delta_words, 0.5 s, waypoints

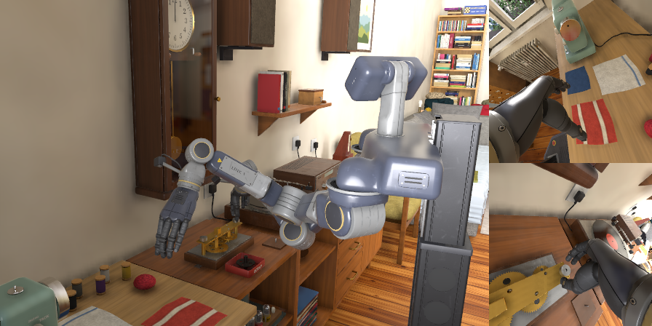R -22 596 1595, -1 100 1, -13 -1 99, 36, tips 15 21 124, 24 72 125, 6 73 125, -10 40 66, -22 39 59. L -180 461 1046, -7 99 14, 32 -11 94, 96, tips 15 12 123, 21 -106 124, 4 -106 125, -13 -107 122, -28 -104 102. Base. Camera 709, 0 24 97, 100 -2 0

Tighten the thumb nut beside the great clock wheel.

R left 24 up 24 near 50 tipaway 8 ccw 37 tipleft 4 open 2t500499500i499501500m500501500r500500499l500500500 L right 0t500500500 B500500500
